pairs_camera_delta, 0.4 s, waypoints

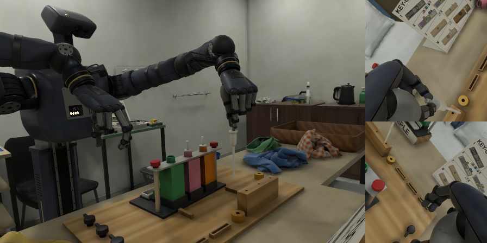R -165 47 613, 5 99 14, 90 2 -44, 55, tips 15 12 124, 24 82 125, 6 82 125, -10 40 66, -21 39 60. L 129 3 667, 5 99 15, -23 -13 96, 0, tips 15 -36 124, 17 -54 125, 6 -45 63, -10 -42 56, -22 -42 51. Base. Camera 1153, -5 -99 -14

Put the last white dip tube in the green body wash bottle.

R: position x=+0 y=-1 z=+0 rotation rx=-0.1 ry=+0.0 rz=+0.0 | L: position x=-84 y=-42 z=+18 rotation rx=-0.3 ry=-1.5 rz=+0.1 thumb thumb_x=+3 thumb_y=-11 thumb_z=-4 index index_x=+2 index_y=+12 index_z=-5 middle middle_x=+0 middle_y=+0 middle_z=+0 ring ring_x=+0 ring_y=-1 ring_z=-1 little little_x=+1 little_y=+0 little_z=+0
